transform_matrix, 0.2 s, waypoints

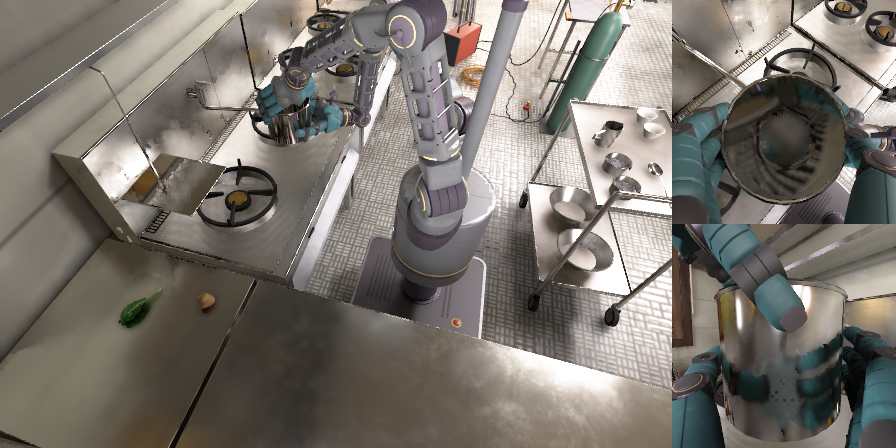R 683 -178 1045, 71 64 30, 67 -74 0, 199, tips 0 -115 232, 37 113 234, 0 112 235, -37 113 234. L 685 -164 1114, 42 -44 -79, -72 -70 0, 174, tips 0 103 233, 37 -97 235, 0 -99 235, -37 -99 235. Camera 84 1042 1995, 20 -60 -78, -95 -30 -2
right matrix: -0.224 0.672 0.706 0.683 -0.199 -0.740 0.642 -0.178 0.954 0.004 0.300 1.045; gripper: 0.199; thumb: 0.000 -0.115 0.232; index: 0.037 0.113 0.234; middle: 0.000 0.112 0.235; ring: -0.037 0.113 0.234
left matrix: 0.550 -0.719 0.425 0.685 -0.566 -0.695 -0.443 -0.164 0.614 0.003 -0.789 1.114; gripper: 0.174; thumb: 0.000 0.103 0.233; index: 0.037 -0.097 0.235; middle: 0.000 -0.099 0.235; ring: -0.037 -0.099 0.235

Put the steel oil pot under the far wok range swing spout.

right matrix: -0.224 0.672 0.706 0.673 -0.199 -0.740 0.642 -0.187 0.954 0.004 0.300 1.045; gripper: 0.200; thumb: 0.000 -0.116 0.232; index: 0.037 0.113 0.235
left matrix: 0.550 -0.719 0.425 0.685 -0.566 -0.695 -0.444 -0.164 0.614 0.004 -0.789 1.116; gripper: 0.159; thumb: 0.000 0.075 0.237; index: 0.037 -0.081 0.236; middle: 0.000 -0.082 0.237; ring: -0.037 -0.080 0.237
